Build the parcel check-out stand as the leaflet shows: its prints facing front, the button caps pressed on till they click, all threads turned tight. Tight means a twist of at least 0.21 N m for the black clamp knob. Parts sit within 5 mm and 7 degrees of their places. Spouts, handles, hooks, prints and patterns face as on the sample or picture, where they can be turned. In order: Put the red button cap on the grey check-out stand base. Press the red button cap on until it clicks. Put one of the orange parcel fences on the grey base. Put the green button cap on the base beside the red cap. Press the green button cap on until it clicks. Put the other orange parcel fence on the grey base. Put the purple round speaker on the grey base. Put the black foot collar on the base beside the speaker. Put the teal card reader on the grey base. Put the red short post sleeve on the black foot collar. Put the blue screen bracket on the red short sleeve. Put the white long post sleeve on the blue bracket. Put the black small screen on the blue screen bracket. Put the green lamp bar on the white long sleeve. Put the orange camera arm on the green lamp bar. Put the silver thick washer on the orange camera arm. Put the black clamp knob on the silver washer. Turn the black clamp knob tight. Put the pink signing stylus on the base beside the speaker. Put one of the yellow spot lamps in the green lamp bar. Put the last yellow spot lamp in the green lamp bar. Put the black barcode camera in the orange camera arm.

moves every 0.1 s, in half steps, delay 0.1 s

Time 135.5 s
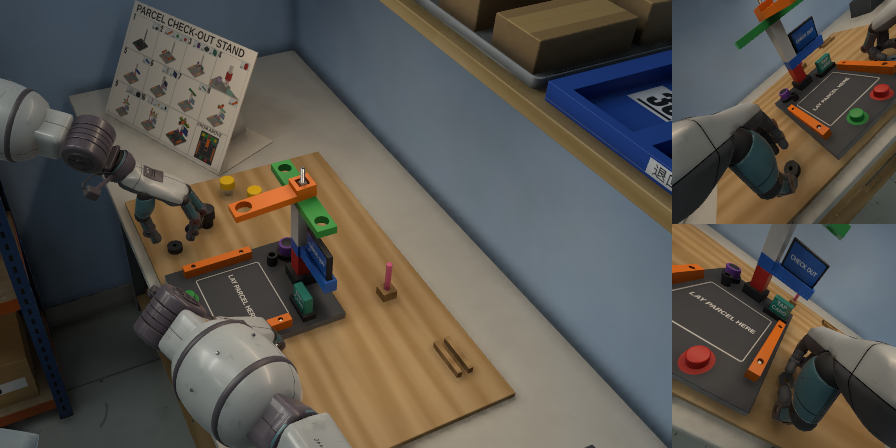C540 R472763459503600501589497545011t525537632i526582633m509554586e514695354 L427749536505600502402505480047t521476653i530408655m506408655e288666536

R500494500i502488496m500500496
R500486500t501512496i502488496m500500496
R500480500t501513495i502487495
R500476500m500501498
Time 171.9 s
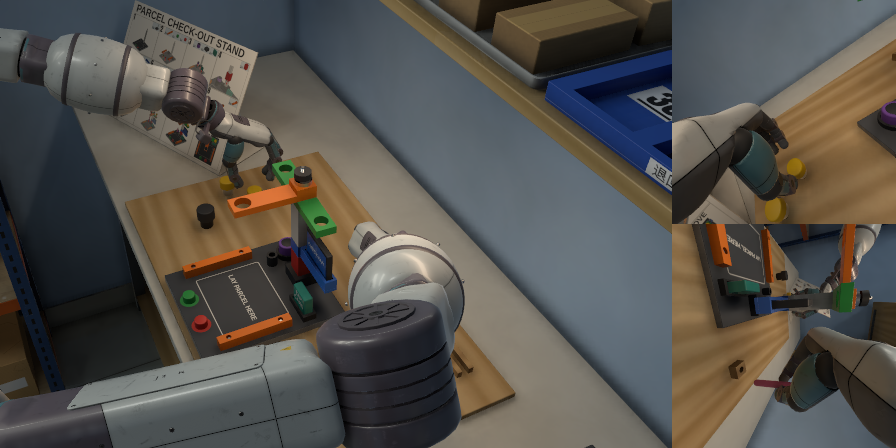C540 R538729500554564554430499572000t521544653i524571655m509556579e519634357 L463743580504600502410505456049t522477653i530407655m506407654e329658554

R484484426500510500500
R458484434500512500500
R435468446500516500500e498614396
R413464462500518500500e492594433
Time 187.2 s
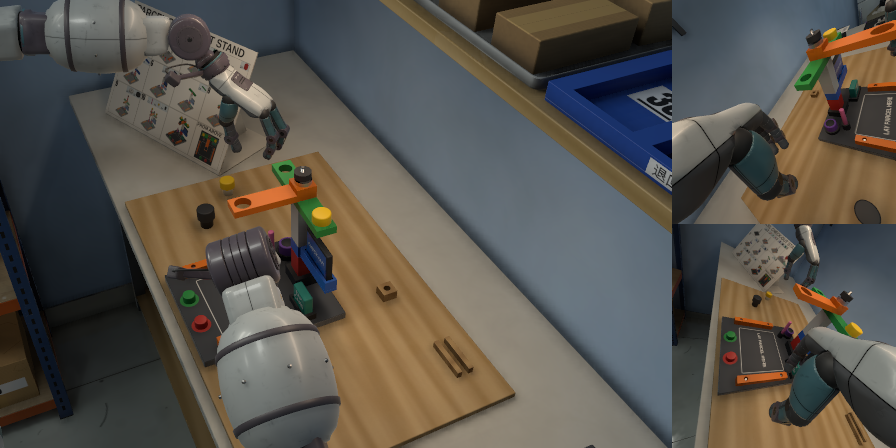C540 R476729464500600499515501599038t521518653i521598654m509554593e504718338 L464720572504600500403504524049t521477653i530408655m505407654e329655554

L451574555500506500500
L452572551500506500500e491506498
L455564544502506501500
L467546532502504501500
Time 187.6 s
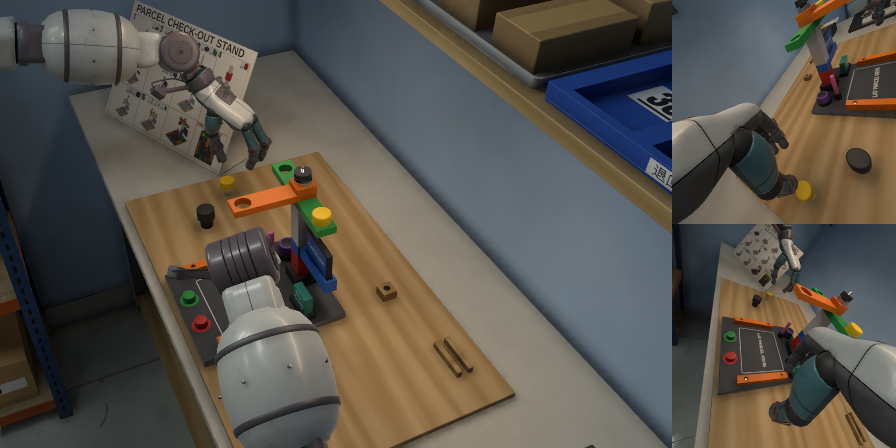C540 R475729464500600499515501599038t521518653i521598654m509554593e504718338 L453736584504600499404504528049t521477653i530408655m505407654e327658553

L477530520500504500500
L490514510
hold
hold
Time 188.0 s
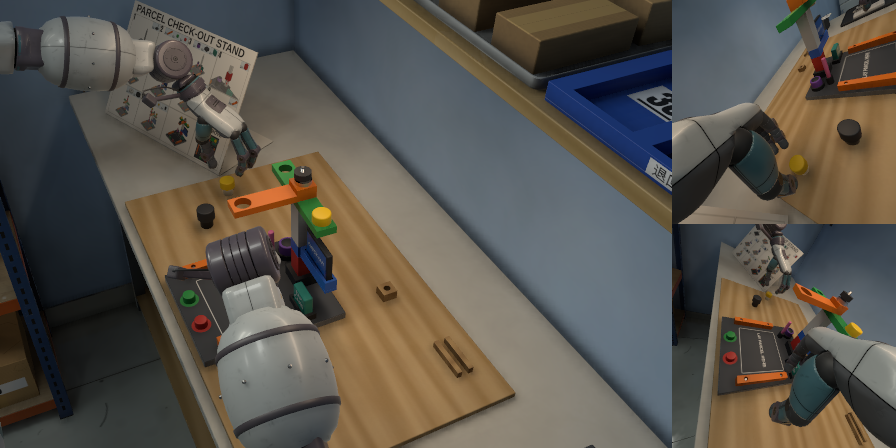C540 R475729464500600499515501599038t521518653i521598654m509554593e504718338 L448743590505600499405505531049t521477653i530408655m505407654e326659553

hold
L499516492
L498530483t500497500i499502500m501502500
L497536482t500498500i499501500m501500500
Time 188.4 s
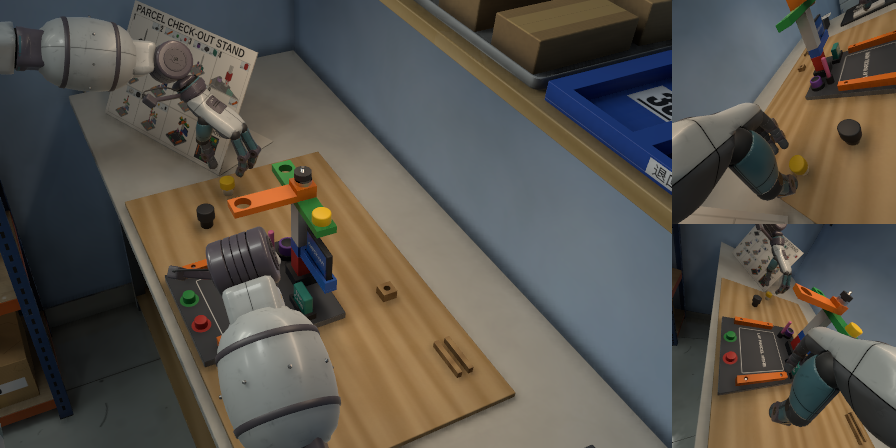C540 R476729464500600499515501599038t521518653i521598654m509554593e504718338 L448744589504600499405504531049t521477653i530408655m505407654e326659553

L499530489t500494500i500503500m500502500
L498520493t500499500i500501500
Lt500498500i500502500m500501500
Lt500492498i500505499m500503499
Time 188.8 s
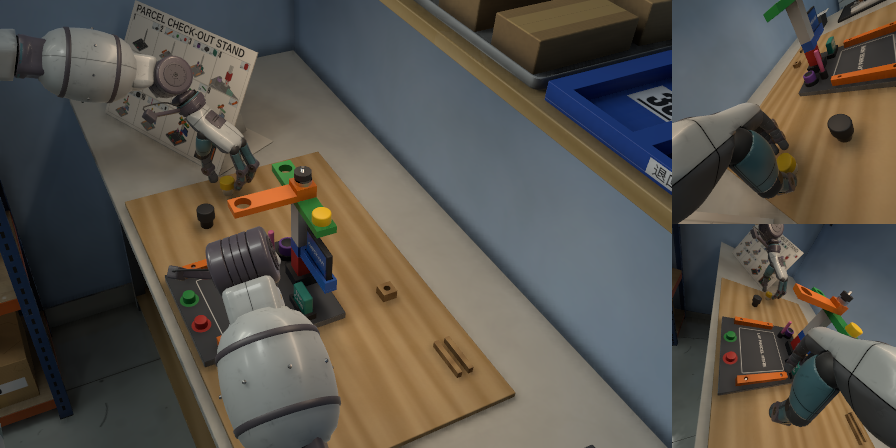C540 R476729464500600499515501599038t521518653i521598654m509554593e504718338 L447751586504600499405504531043t522473653i530410655m506409654e326661553

Lt500498500i500503500m500503500
Lt500497500i500504500m500504500
Lt500499501i500503501m500504501
Lt500497500i500504500m500504500
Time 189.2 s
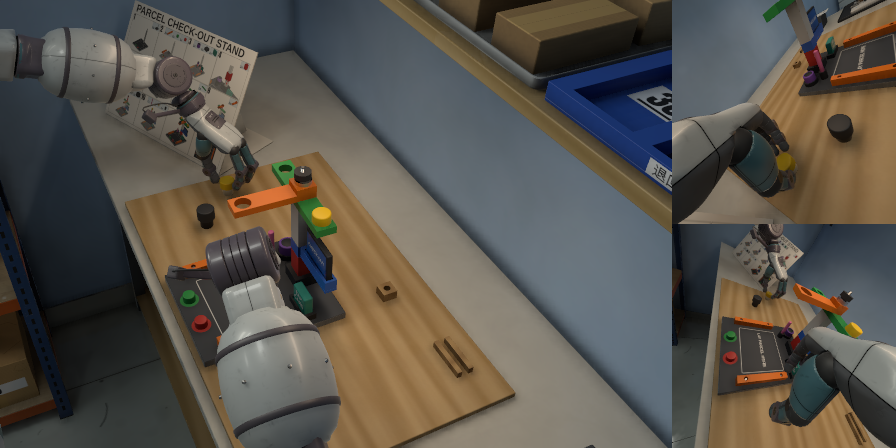C540 R475729464500600499515501599038t521518653i521598654m509554593e504718338 L447751586504600499405504531036t521469653i530414654m506412654e326661553

Lt500496500i500505500m500505500
Lt500496500i500506500m500505500
Lt499500500m500505500
Lt500501500i500499500m500505500
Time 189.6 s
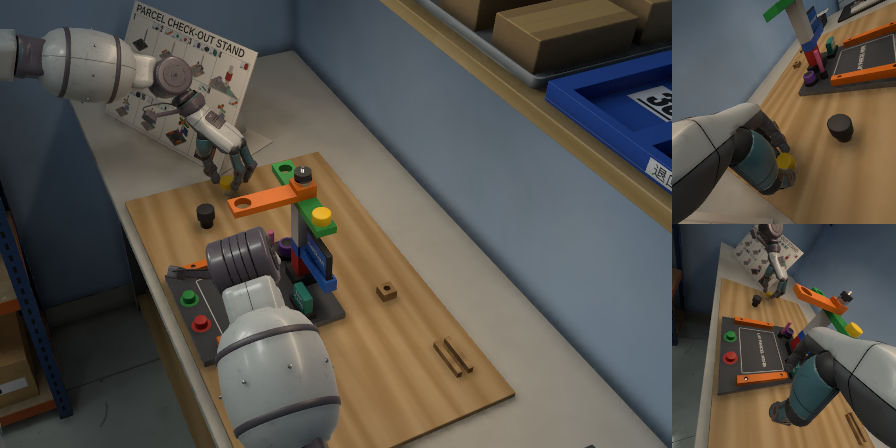C540 R476729464500600499515501599038t521518653i521598654m509554593e504718338 L447751586504600499405504531028t522467653i530418655m506418654e326661553

Lt500501500m500505500
Lt500496499i500504499m500501500
Lt501489498i500509498m500501499
Lt501488497i500509498
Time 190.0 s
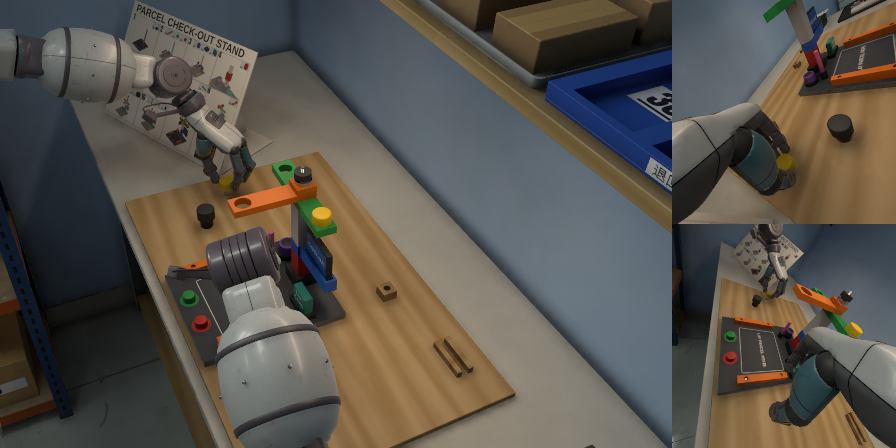C540 R476729464500600499515501599038t521518653i521598654m509554593e504718338 L447751586504600499405504531028t521468653i530419655m506422655e326661553

Lt501488497i500508498m500503498
Lt501488497
hold
hold
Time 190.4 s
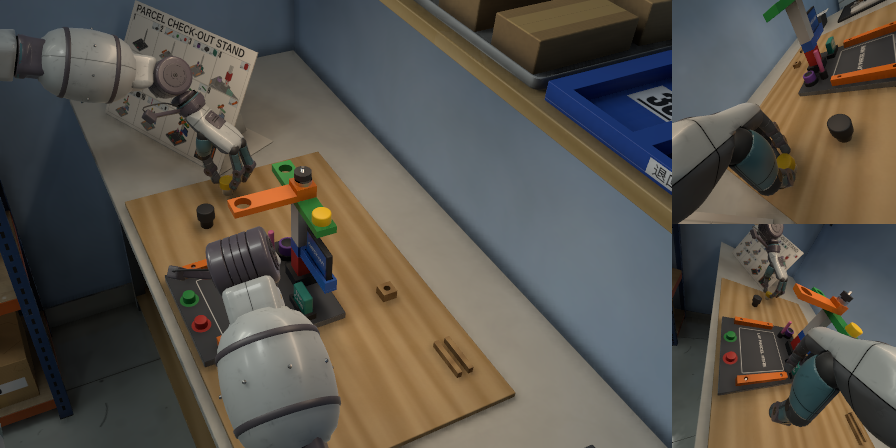C540 R476729464500600499515501599038t521518653i521598654m509554593e504718338 L447751586504600499405504531025t521466653i530421655m506421654e326661553

L506478499i499509498
L514456496
L536438487500498500500t501487497i499510497m501504499
L557434479t501486497i500510497
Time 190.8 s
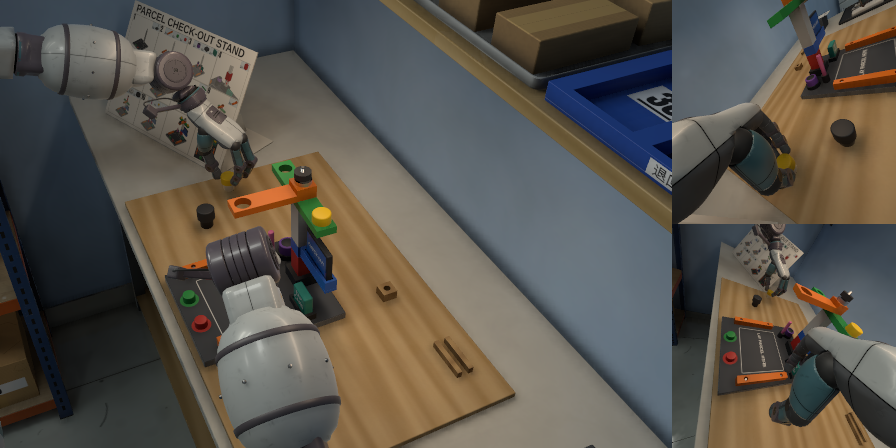C540 R476729464500600499515501599038t521518653i521598654m509554593e504718338 L449746586505600499405504531025t521466653i530421655m505421654e326660553

L574430472502498501500e541482510
L578432470e548478510
L576430466500498500500
L571430459498496499500t502485496i499510497
